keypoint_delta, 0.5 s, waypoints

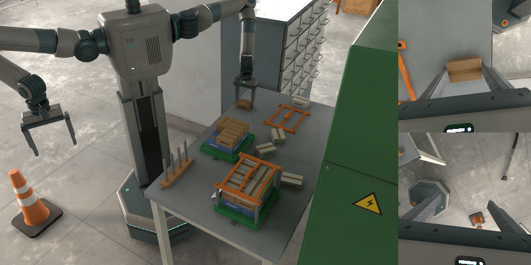R -581 787 970, 0 100 0, -90 0 -43, 128. L 215 1042 1615, 0 100 0, -86 0 51, 83. Base. Camera 1070, -3 61 79, 100 4 0

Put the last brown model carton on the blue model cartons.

R500500500 L506443477505500490493500511 B500500500
